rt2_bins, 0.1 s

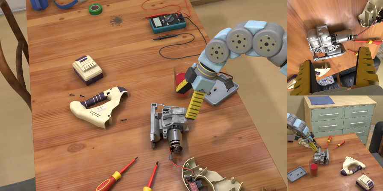R 701 -472 140, 49 9 -86, 5 99 14, 92. Camera 930 252 1084, -9 -64 -76, -97 23 -7

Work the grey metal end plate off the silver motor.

0 129 130 120 141 125 107 0
